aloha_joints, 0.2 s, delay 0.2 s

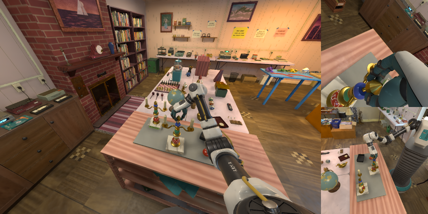R joints 43 33 83 69 -111 -55, 519 -346 1083, 0 0 -100, 34 94 0, 20, tips 14 27 124, 24 61 125, 6 64 125, -10 42 56, -22 42 51. Torso joints 436. Base. Camera 75 -39 1556, 75 -31 -58, -38 -93 0
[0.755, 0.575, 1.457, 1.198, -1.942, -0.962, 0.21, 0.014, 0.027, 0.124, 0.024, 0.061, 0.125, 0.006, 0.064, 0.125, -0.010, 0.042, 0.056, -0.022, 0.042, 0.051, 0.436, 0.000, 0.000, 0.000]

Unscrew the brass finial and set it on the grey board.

[0.687, 0.631, 1.622, 1.165, -1.822, -0.653, 0.05, 0.015, 0.042, 0.120, 0.023, 0.055, 0.123, 0.006, 0.055, 0.122, -0.011, 0.043, 0.056, -0.021, 0.041, 0.051, 0.436, 0.000, 0.000, 0.000]
